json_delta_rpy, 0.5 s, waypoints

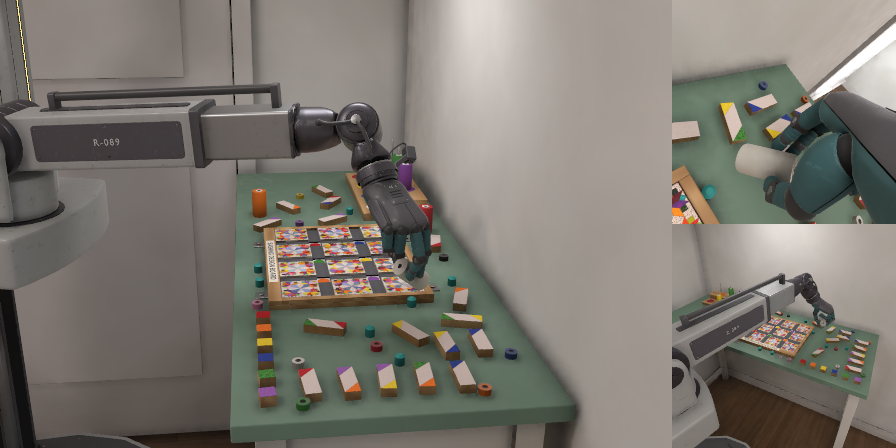R 740 -58 90, 2 1 -100, 64 -76 0, 25, tips 14 28 121, 24 67 122, 6 68 122, -8 28 64, -17 31 56. Base. Camera 814 -1173 557, -16 93 -34, 99 17 0

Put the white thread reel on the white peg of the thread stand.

{"arm": {"position": {"x": -6.1, "y": 1.0, "z": -0.9}, "rotation": {"roll": -13.0, "pitch": 15.2, "yaw": -1.7}, "grip": 0.10, "thumb": {"thumb_x": 0.9, "thumb_y": 15.0, "thumb_z": -4.9}, "index": {"index_x": -0.9, "index_y": -7.4, "index_z": -1.3}, "middle": {"middle_x": -0.2, "middle_y": -8.1, "middle_z": -3.2}, "ring": {"ring_x": -0.2, "ring_y": 0.1, "ring_z": -1.7}, "little": {"little_x": 0.0, "little_y": 0.3, "little_z": 1.4}}, "base": {"forward": -0.1, "left": 0.0, "turn_left": 0.0}}
